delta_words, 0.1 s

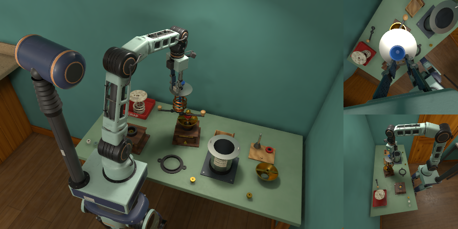R 25 858 1119, -2 100 0, 62 1 -79, 29. Base. Camera 1274, 0 68 73, 100 -1 0

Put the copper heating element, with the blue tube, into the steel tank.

R right 45 up 3 near 31 ccw 5 tipright 1 close 11 B500500500
